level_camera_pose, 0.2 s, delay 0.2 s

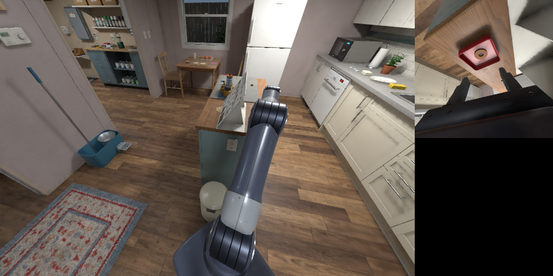R 363 472 765, 24 82 53, -91 -1 42, 70. Base. Camera 1499, 0 67 74, 100 0 0
R591618441524582553409499542070 B500500500

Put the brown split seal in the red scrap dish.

R589612436523582553409499542070
